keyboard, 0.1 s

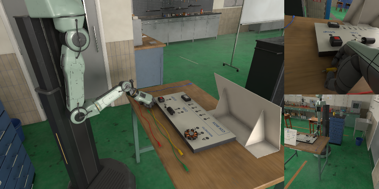R 10 701 1116, 10 91 39, 97 0 -24, 11, tips 22 35 129, 23 78 131, 8 52 90, -14 48 79. Base. Camera 700, -2 48 88, 100 5 0

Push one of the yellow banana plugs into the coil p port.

> x7
